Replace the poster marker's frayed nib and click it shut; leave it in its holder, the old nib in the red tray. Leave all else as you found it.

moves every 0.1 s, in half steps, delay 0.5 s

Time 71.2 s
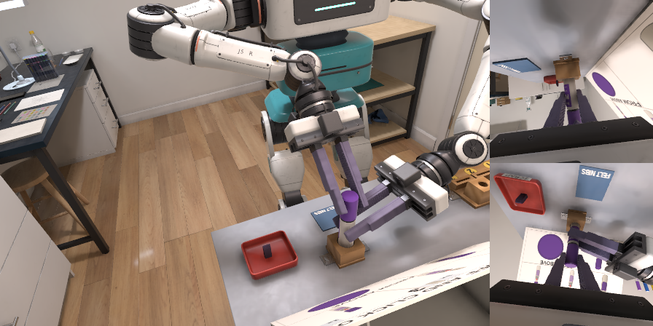C536 R534603343519570432596500527029e453532407 L530617345411533469532500405026e628549411

R498504500
R500496502
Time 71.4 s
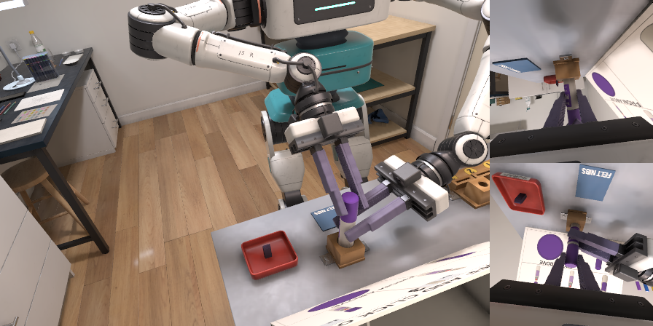C536 R534603343519570431596500527029e453531407 L530617345411533469532500405026e628549411

R500494502
hold
hold
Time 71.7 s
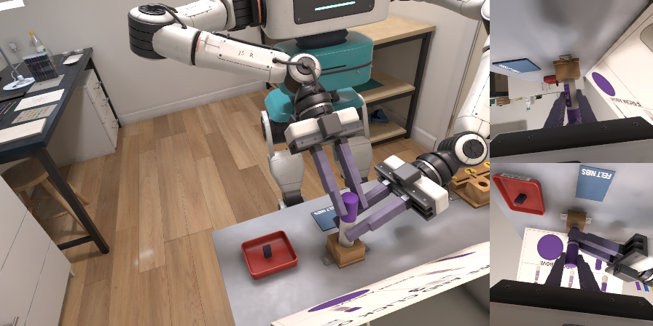C536 R534603343519570431596500527029e453531407 L530617345411533469532499405026e628549412

hold
R500500500500500500531 L500504500500498498534
